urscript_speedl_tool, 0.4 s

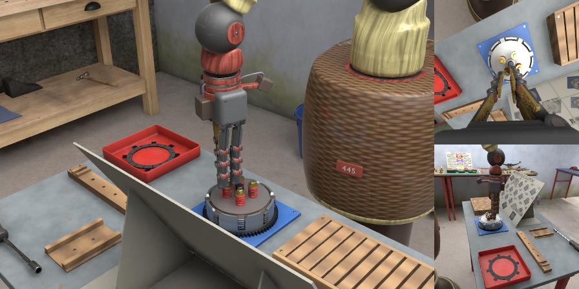R -2 516 815, 0 100 0, 43 0 -90, 16. Camera 620, -2 49 87, 100 3 0

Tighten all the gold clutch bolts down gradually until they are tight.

speedl(in_tool([0.000, 0.001, 0.008, -0.01, 0.01, -1.72]), a=5)
rq_move(224)
